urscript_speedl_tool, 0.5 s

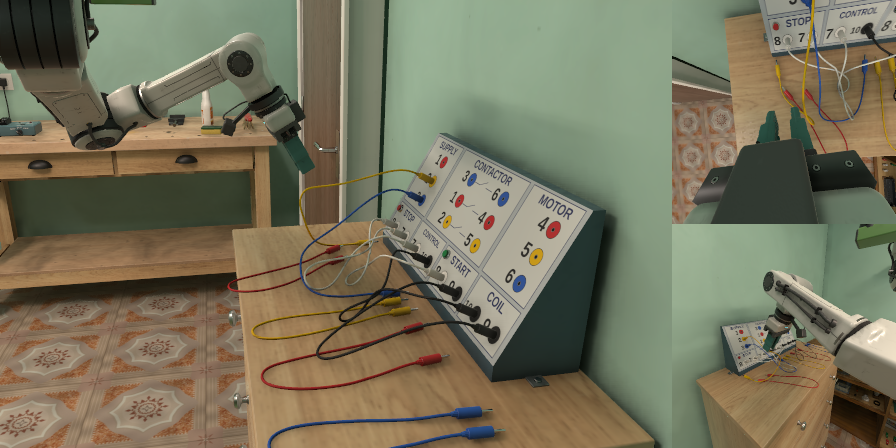R -59 263 1092, 47 87 14, 28 0 -96, 20. Base. Camera 451, 0 33 94, 100 -1 0

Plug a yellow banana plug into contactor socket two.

speedl(in_tool([-0.012, -0.010, 0.041, 0.00, 0.02, -0.02]), a=5)
rq_move(200)
set_base([0.000, 0.000, 0.000])
